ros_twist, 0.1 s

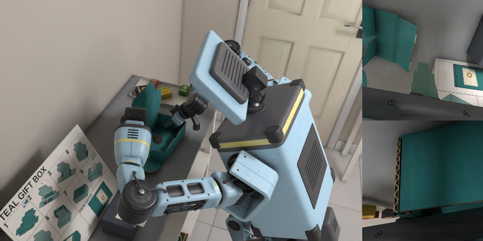R 513 -112 884, 64 0 -77, -5 100 -5, 14. L 470 243 988, 10 -3 -99, -6 100 -4, 0. Base. Camera -81 1048 1975, 32 -70 -63, -89 -45 5

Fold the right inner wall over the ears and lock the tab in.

right_twist: {linear: {x: 0.004, y: -0.003, z: 0.003}, angular: {x: 0.00, y: 0.00, z: 0.00}}
right_gripper: {position: 0.013}
left_twist: {linear: {x: 0.012, y: 0.002, z: -0.056}, angular: {x: -0.03, y: 0.03, z: 0.00}}
left_gripper: {position: 0.000}
cmd_vel: {linear: {x: 0.000, y: 0.000}, angular: {z: 0.00}}
